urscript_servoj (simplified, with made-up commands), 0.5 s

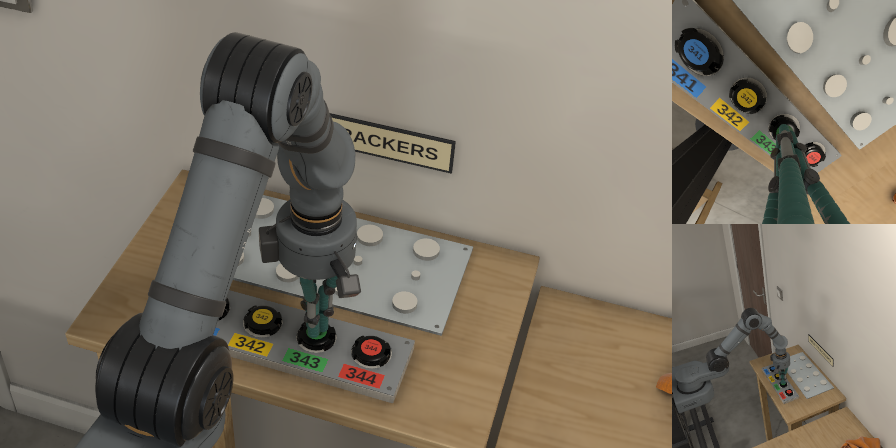R joints 6 -2 40 112 -8 32 -102, 565 -39 37, 0 0 -100, 100 -2 0, 2. Torso joints 855. Base. Camera -305 -361 1104, 69 23 -69, 33 -94 1
servoj([0.1021, -0.0326, 0.7007, 1.9602, -0.1340, 0.5620, -1.7769])
rq_move(251)
set_torso([0.855])
set_base([0.000, 0.000, 0.0000])

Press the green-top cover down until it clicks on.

servoj([0.1053, -0.0739, 0.3864, 2.2749, -0.0618, 0.3208, -1.8133])
rq_move(156)
set_base([0.000, 0.000, 0.0001])
